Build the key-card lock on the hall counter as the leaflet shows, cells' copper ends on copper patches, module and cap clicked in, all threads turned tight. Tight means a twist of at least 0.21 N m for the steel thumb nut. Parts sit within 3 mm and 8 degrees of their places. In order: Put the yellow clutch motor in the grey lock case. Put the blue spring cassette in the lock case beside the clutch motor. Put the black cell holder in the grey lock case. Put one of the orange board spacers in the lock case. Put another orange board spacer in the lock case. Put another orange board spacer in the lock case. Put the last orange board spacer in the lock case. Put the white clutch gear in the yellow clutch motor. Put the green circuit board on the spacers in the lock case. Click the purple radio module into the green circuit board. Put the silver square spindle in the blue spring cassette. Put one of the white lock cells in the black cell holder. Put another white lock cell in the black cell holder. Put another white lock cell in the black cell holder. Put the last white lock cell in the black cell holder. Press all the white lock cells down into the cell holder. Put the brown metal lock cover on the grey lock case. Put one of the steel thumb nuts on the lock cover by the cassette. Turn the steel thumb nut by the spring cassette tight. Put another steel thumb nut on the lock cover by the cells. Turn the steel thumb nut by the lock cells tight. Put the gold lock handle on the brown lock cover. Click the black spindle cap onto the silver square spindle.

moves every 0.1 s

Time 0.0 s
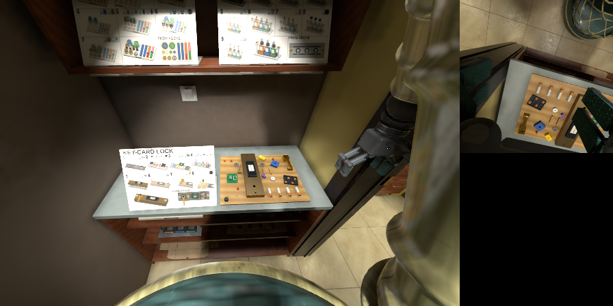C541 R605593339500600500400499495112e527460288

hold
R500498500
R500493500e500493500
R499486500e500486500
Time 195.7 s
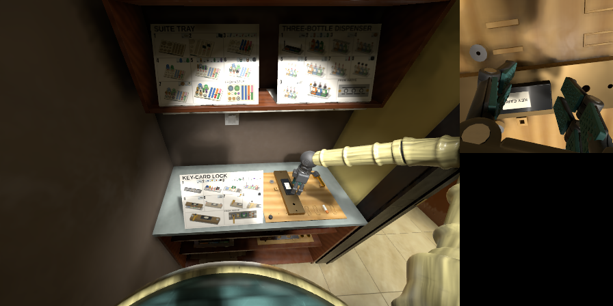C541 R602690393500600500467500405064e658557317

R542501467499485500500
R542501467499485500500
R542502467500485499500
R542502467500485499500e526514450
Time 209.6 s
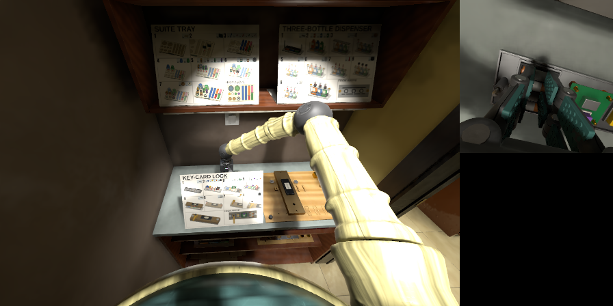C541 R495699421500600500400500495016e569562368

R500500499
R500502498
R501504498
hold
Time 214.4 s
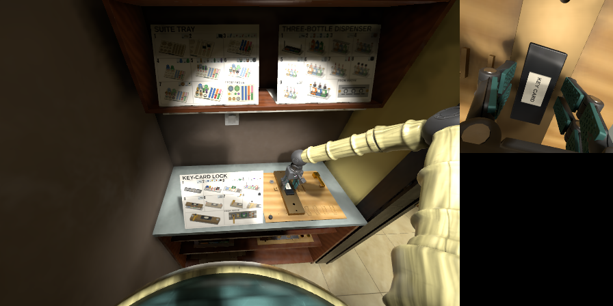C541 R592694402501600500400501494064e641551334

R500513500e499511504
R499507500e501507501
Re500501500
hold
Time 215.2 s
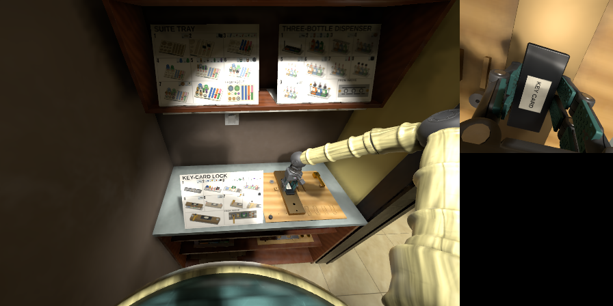C541 R592698402500600499400500494050e641553335

hold
hold
hold
R499486500500501500500
R499474502500503500500
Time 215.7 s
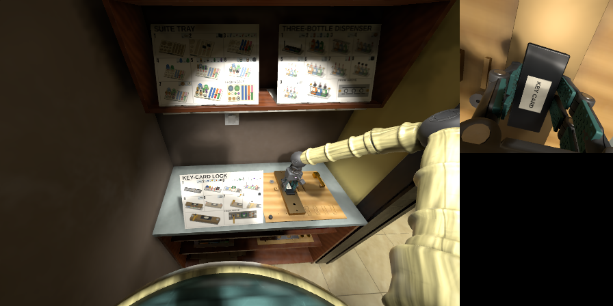C541 R592696402500600499400500495050e641552334

R497471507501508500500
R496476511500514500500e498490499
R496485515500517500500e495497504
R497494516500518500500e492499507
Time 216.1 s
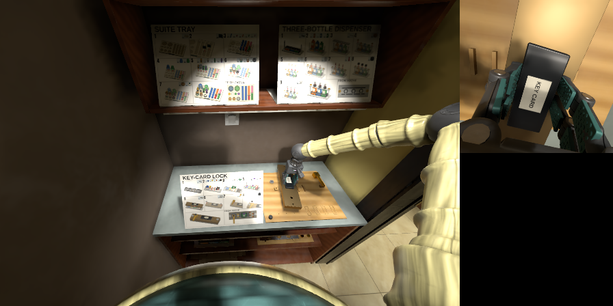C541 R591687407500600499401500514050e640548334

R497498515500518500500e489501510
R496496515501518500500e489499509
R495495514501518499500e489499509
R496496515501517499500e489500509
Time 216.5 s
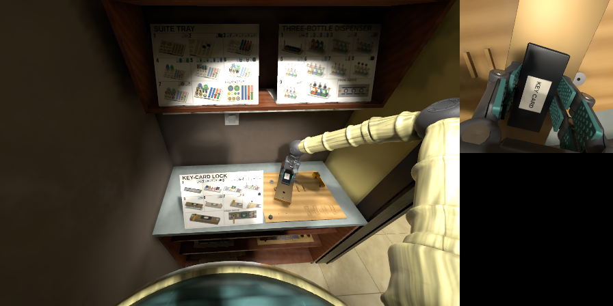C541 R590686413500600499409501541050e636547338

R496497515500517500500
R497497515500518500500
R497496514500518500500
R496496514501518500500
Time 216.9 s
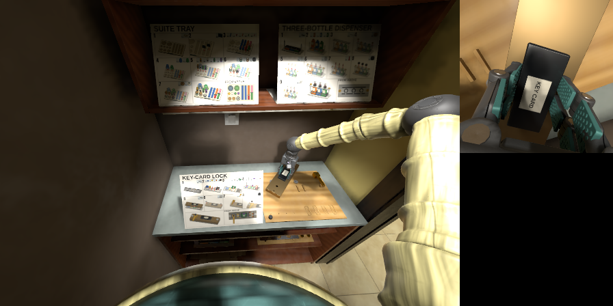C541 R589686419500600499421501561050e630547341

R493496513501518500500e489501509
R489496512500518500500
R481495510500518500500
R472494508500517500500
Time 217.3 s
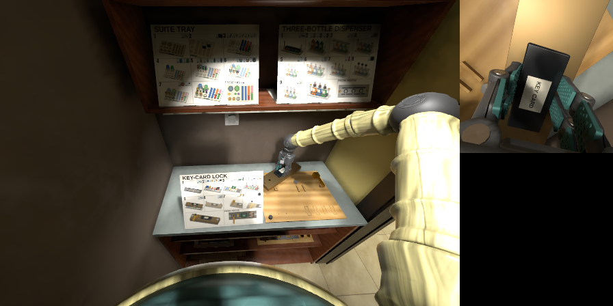C541 R583685425500600499445500583050e624547346

R463492504500517499500e473491514
R455491501501518499500e470490514
R449492499501516500500
R447493497500514501500
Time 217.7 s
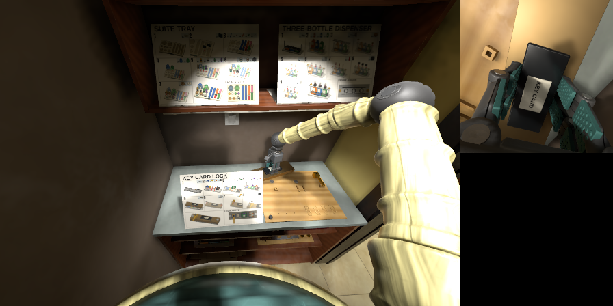C541 R565682427501600500469500595050e610542352

R447493495500512500500e463488513
R447494493500510500500e463490512
R446495491500508500500e463490510
R447495490500506500500e464493509
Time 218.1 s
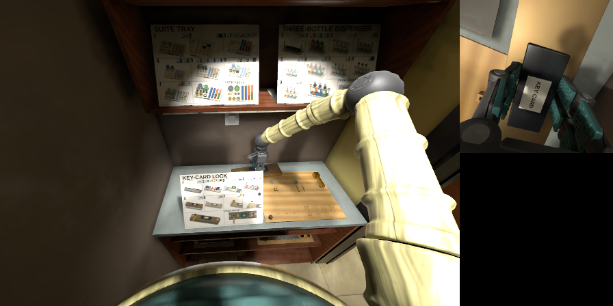C541 R542681424501600500485501599050e593537357

R448496489500504500500e465494508
R449497487500502501500
R448497486500501501500
R448497486500501500500e462495505
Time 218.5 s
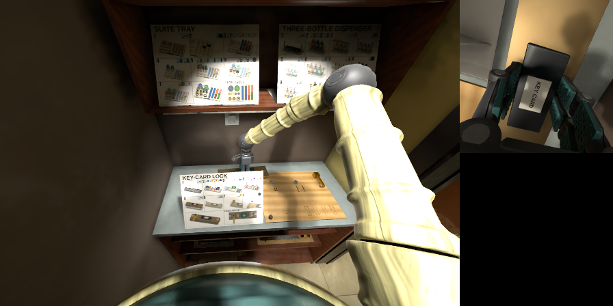C541 R519680418500600500489500599050e577534360

R448497487500501500500e463498505
R449498487500502500500e463499504
R448498487e463499502
R448498486500501500500e462500501
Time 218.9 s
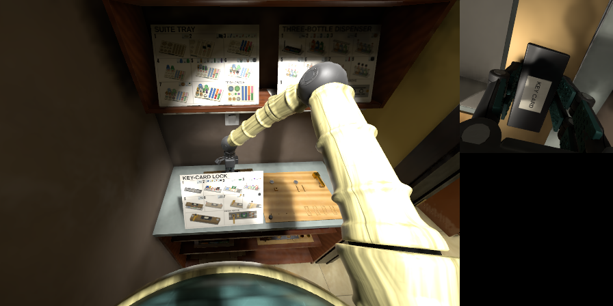C541 R497680413501600500492501600050e560534362

R449497487500501501500e462500500
R452497488500502501500e464500499
R462497490e472501499
R472497492e480501499
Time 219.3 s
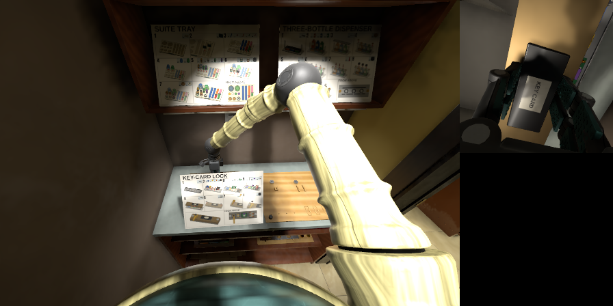C541 R477680407501600499494501600050e545534362

R486498496e490502500
R496499499500500500500e497501500
Re501500500
hold
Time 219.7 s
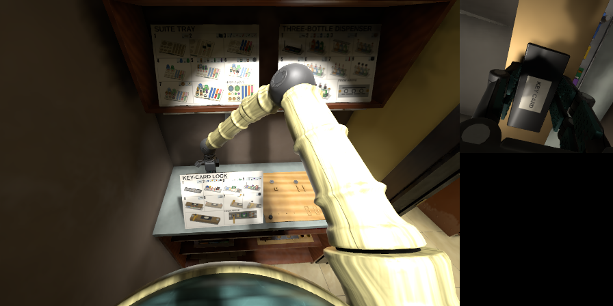C541 R473680407500600499494501600050e542535362

R501498499
hold
R500498506
R499499518500501500500
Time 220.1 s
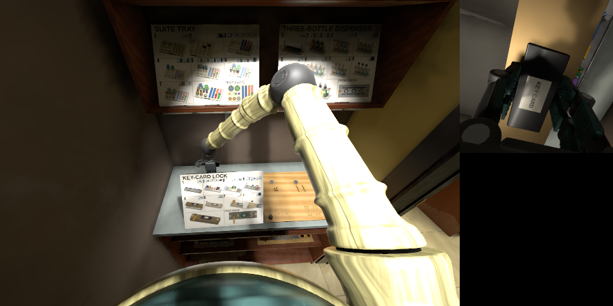C541 R473679408501600499494501600050e542535362

R498501531e503520507
R497502540e504527509
R498506535
R499514518501500501500
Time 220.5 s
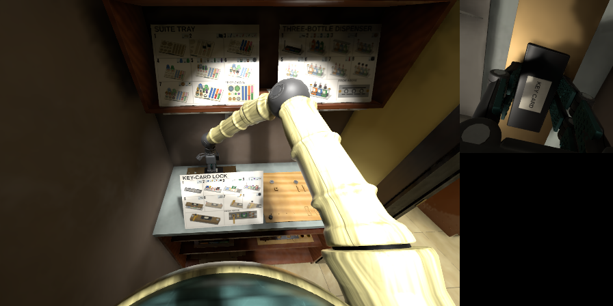C541 R472681422501600498495502600050e543545365

R499515503
R499506499
hold
hold
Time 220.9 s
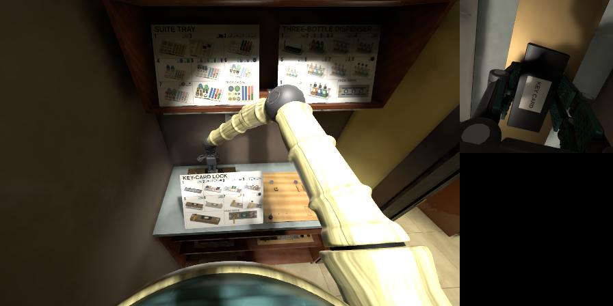C541 R472686423500600500495500600050e542549366

hold
hold
R500499499
R500500499
R500502500
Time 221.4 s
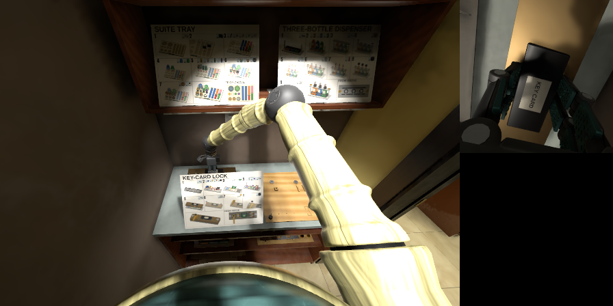C541 R472686423500600499495501600050e542549366

R500503500
R500504500
R499503500
R499503499
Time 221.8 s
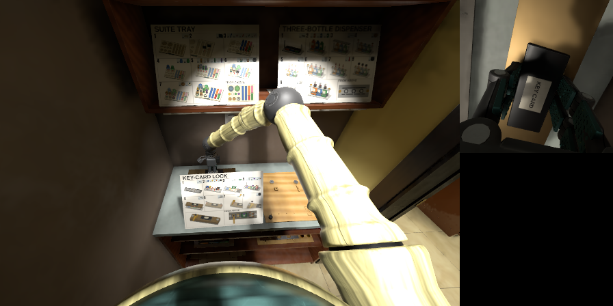C541 R472688423500600499495501600050e541550366

R500503499
R500503500
R500503500
R500503499
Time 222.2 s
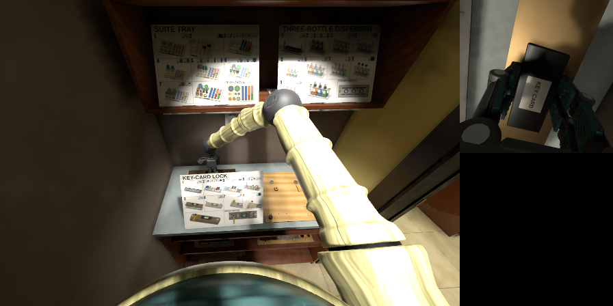C541 R472691423500600499495501600050e541552366

R500503499
R500503500
R500504500
R500504499e502505501
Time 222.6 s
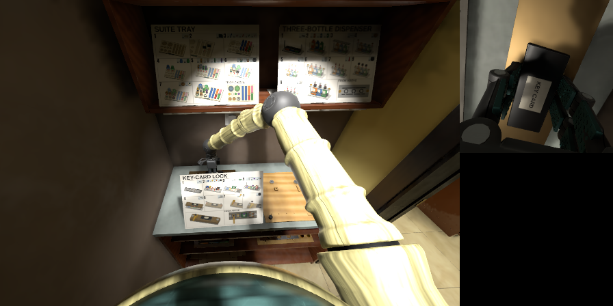C541 R472693423500600499495501600050e540553367

R500503499
R500502499
R499502500
R499504499
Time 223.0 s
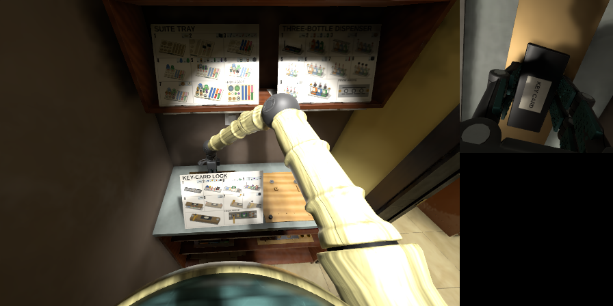C541 R472695423500600499495501600050e540555367

R500504499
R500502500
R500501500
R500501499
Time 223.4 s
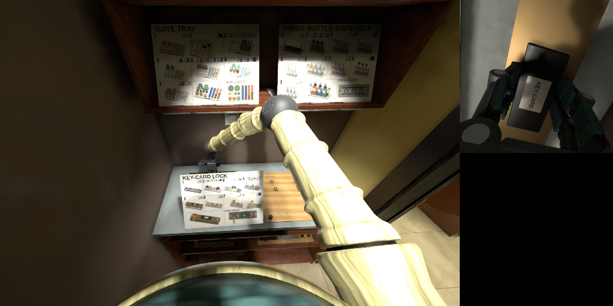C541 R472696423500600499495501600050e540556367

R500501499
hold
hold
R500498500
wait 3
R500500499500500500510
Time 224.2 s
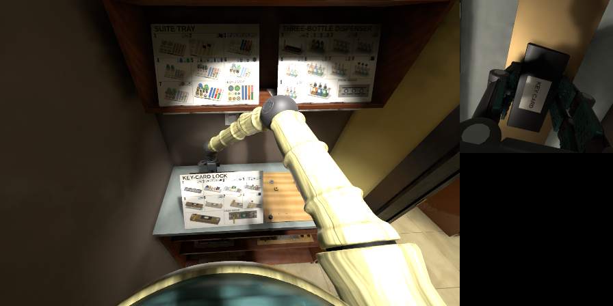C541 R472697423500600499495501600050e540557367

R500500499500500500505
hold
hold
hold
hold
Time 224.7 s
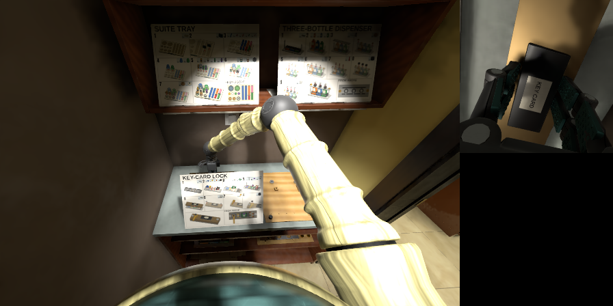C541 R472697423500600499495501600055e540557367

hold
R500487500
R504476501500498500487
R521474504500490500500e524482499
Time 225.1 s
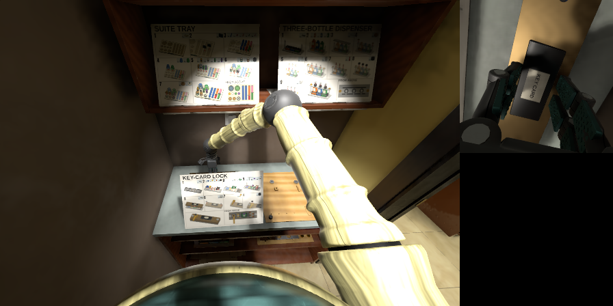C541 R474690424500600500492500600043e541552367

R539482507500482500500e538489501
R551491511499477500500e548497501
R557499512499474500500e551504501
R558503511500473500500e551508500
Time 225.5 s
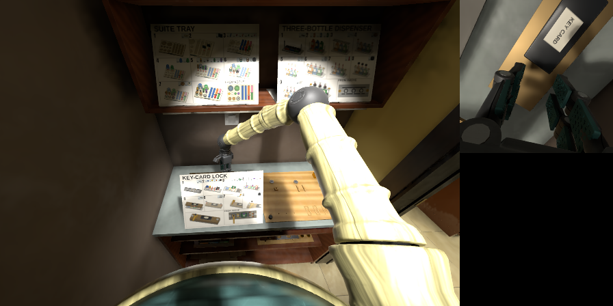C541 R496687428500600499457501590042e560550367

R557502511500473500500e550507497
R557502511500473500500e547509496
R557503511500473500500e546510494
R558503511500473499500e545510492
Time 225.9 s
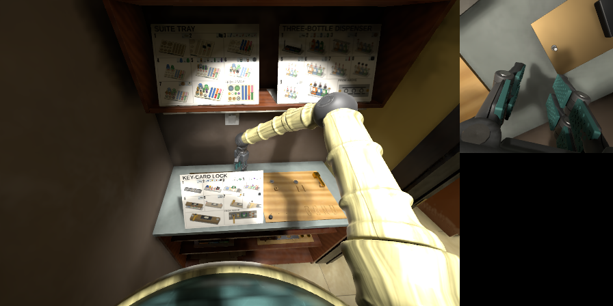C541 R521688433500600499424500566042e581554365

R558502511500473499500e543510491
R557502511500473500500e542510489
R557503508500473500500e540510488
R559503504500472500500e541509486
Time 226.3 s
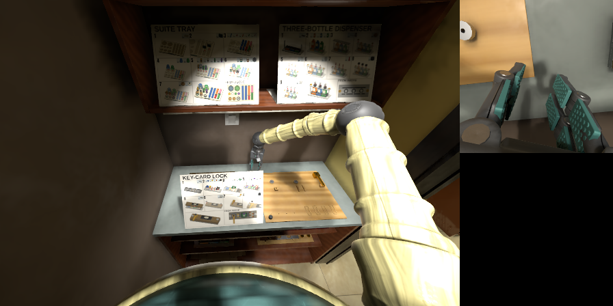C541 R547689438500600499404500529042e600559361

R558502499500472500500e542507483
R557502492500472500500e542505481
R556502486501472500500e543504479
R555502482501473500500e543502476
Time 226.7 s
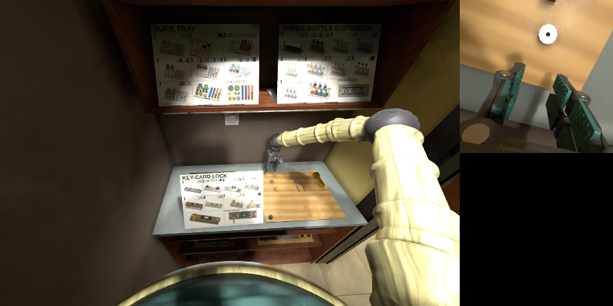C541 R572690434500600500401500488042e619561352

R555502480500473499500e542503474
R555502479500473499500
R554502479500473500500
R551503480499474500500e535506472
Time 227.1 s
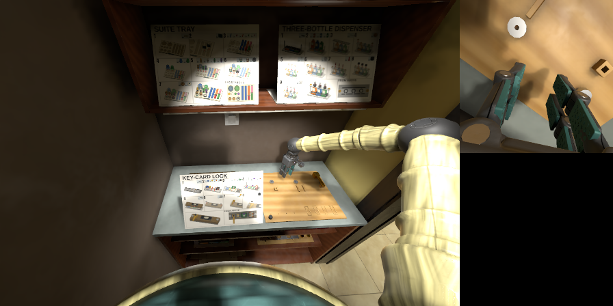C541 R596692425500600500414500449042e637562340

R547503482500477500500e531507474
R533509487500484500500e520506482
R517513493500491499500e508507493
R505510498500496499500
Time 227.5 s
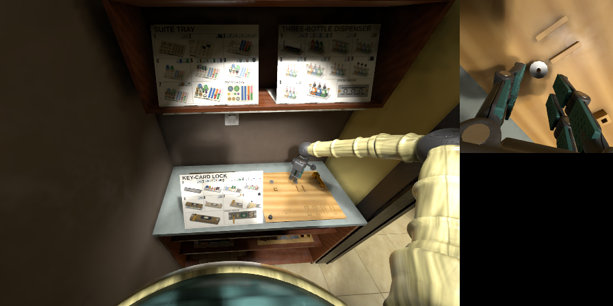C541 R608696420500600500427500432042e646565332

hold
hold
hold
hold
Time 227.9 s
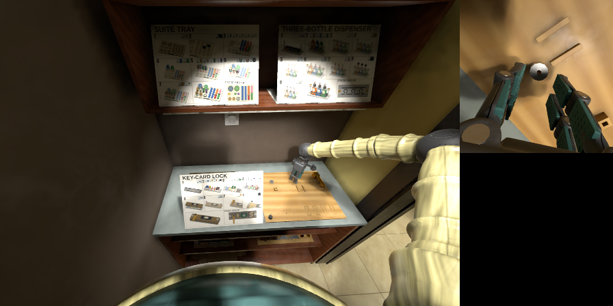C541 R608696420500600500427500432042e646566332

hold
hold
R499499500
hold
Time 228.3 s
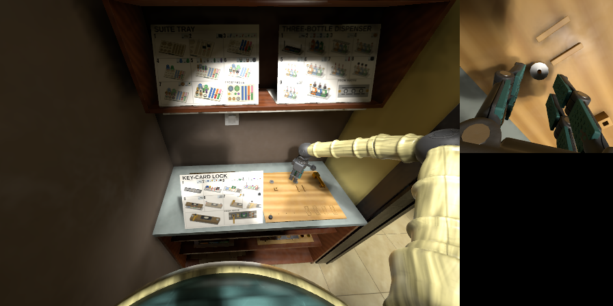C541 R608696420500600500427500432042e646566332

hold
R498507501
R497514502
R498516501
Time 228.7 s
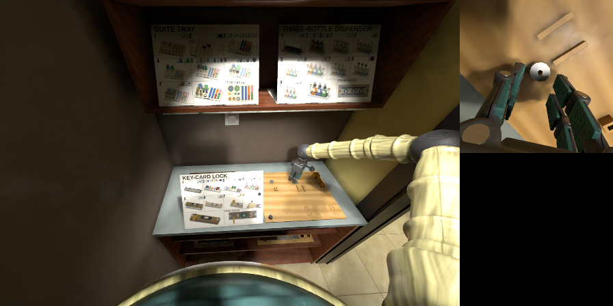C541 R608700421500600500427500432042e645567334

R499513500
R499507499500500500500
hold
R499499500
hold
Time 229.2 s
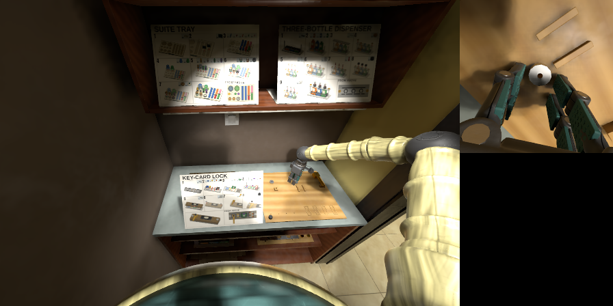C541 R608703421500600500427500432042e644569335

hold
hold
R500499499
hold
R500499499
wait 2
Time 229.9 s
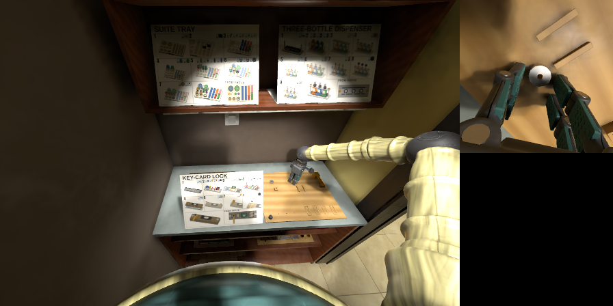C541 R608703421500600500427500432042e644569335

hold
R499500500500500500476
hold
hold
R500499500
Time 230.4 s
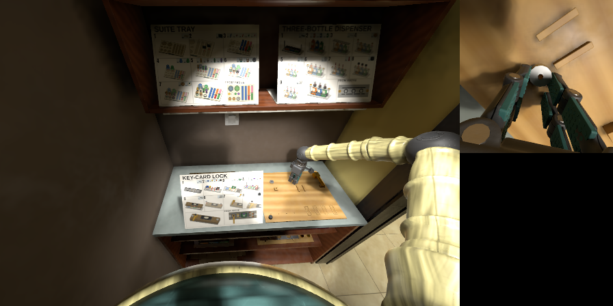C541 R608703421500600500427500432026e644569335

hold
hold
hold
hold
R496486499500498500500
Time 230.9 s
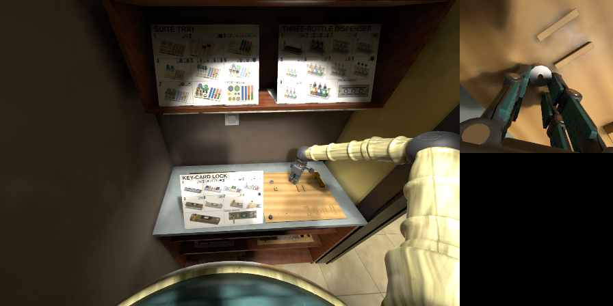C541 R608703421500600500427500432026e644569335

R490474500500495500500e504488495
R471475501500487500500e496488502
R452484500500478500500e485492513
R441490502500473499500e478494519
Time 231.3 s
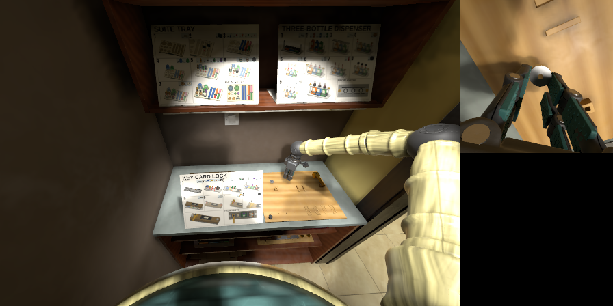C541 R593693421500600500446500416026e642564336

R439493502499471499500e475498521
R439495501499470500500
R439494501500470501500
R438494501500471501500e471499520
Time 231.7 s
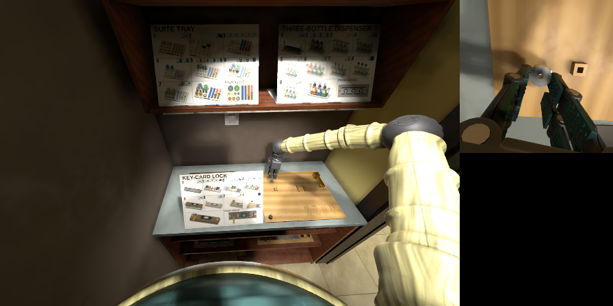C541 R566691422500600500489500401026e629563346

R438494501500471501500e470502520
R439494501500471500500e469502519
R439494502500471500500e466501519
R439495501500471501500e464503519
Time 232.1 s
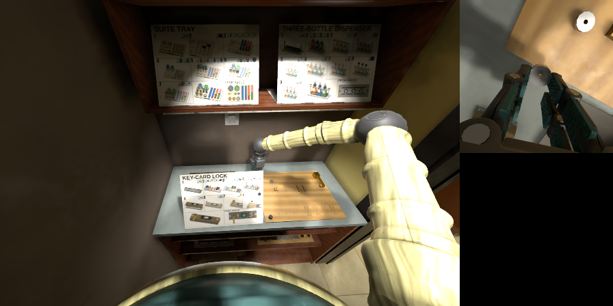C541 R540689422500600499533499405026e615564355

R440494501500471501500e463503518
R439494501501471500500e462505517
R439494501501472500500e460504516
R439495499500475501500e459506515
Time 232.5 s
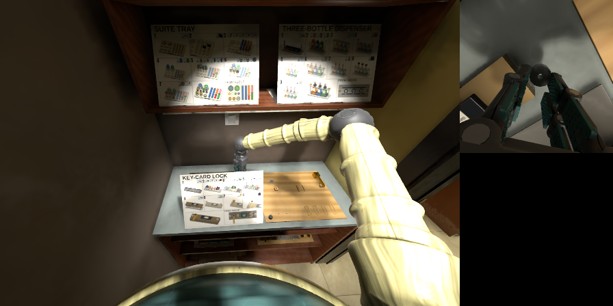C541 R513687423500600499569499428026e598565362

R439494498500478500500e458504513
R439494496501482500500e457505512
R439494494501484500500e457504510
R440495493500486501500e456506509
